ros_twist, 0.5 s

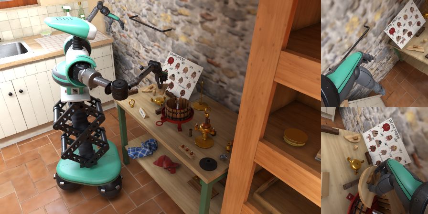R 559 -176 962, 9 -11 -99, 56 83 -4, 23, tips 15 21 124, 14 73 125, 6 45 63, -10 43 56, -22 41 51. L 377 461 1192, 0 0 -100, -100 0 0, 96, tips 15 12 123, 21 -106 124, 4 -106 125, -13 -107 122, -28 -104 102. Base. Camera 40 -1794 1889, 25 80 -55, 95 -31 -1

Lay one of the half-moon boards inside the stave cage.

right_twist: {linear: {x: 0.097, y: -0.158, z: -0.026}, angular: {x: -0.01, y: 0.01, z: -1.12}}
right_gripper: {position: 0.008}
right_thumb: {thumb_x: 0.000, thumb_y: 0.000, thumb_z: 0.000}
right_index: {index_x: 0.000, index_y: 0.000, index_z: 0.000}
right_middle: {middle_x: 0.000, middle_y: 0.000, middle_z: 0.000}
right_ring: {ring_x: 0.000, ring_y: 0.000, ring_z: 0.000}
right_little: {little_x: 0.000, little_y: 0.000, little_z: 0.000}
left_twist: {linear: {x: 0.000, y: 0.000, z: 0.000}, angular: {x: 0.00, y: 0.00, z: 0.00}}
left_gripper: {position: 0.096}
left_thumb: {thumb_x: 0.000, thumb_y: 0.000, thumb_z: 0.000}
left_index: {index_x: 0.000, index_y: 0.000, index_z: 0.000}
left_middle: {middle_x: 0.000, middle_y: 0.000, middle_z: 0.000}
left_ring: {ring_x: 0.000, ring_y: 0.000, ring_z: 0.000}
left_little: {little_x: 0.000, little_y: 0.000, little_z: 0.000}
cmd_vel: {linear: {x: 0.000, y: 0.000}, angular: {z: 0.000}}
